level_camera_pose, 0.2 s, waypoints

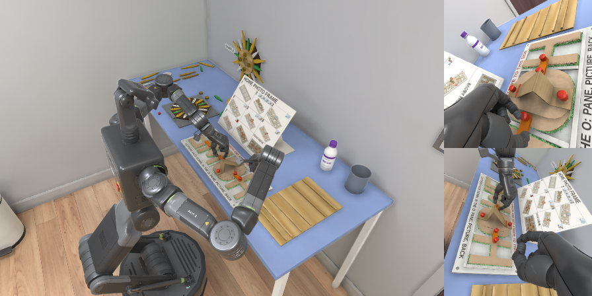R 139 864 822, 0 100 0, -9 0 100, 0, tips 33 78 94, 29 109 121, 5 40 64, -10 38 59, -22 38 55. L -5 1007 1095, 2 100 0, -97 2 24, 11, tips 15 -28 124, 15 -64 124, 6 -43 74, -10 -40 66, -22 -39 59. Base. Camera 1068, 0 66 75, 100 0 0
R535716455500600500491500600000t500500500i500500500m500500500r500500500l500500500 L499752524502600500403502524011t500500500i500500500m500500500r500500500l500500500 B500500500

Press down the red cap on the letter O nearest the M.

R535716456t501499500i500499500 L498754524500600501403500524013t501501501i500496502
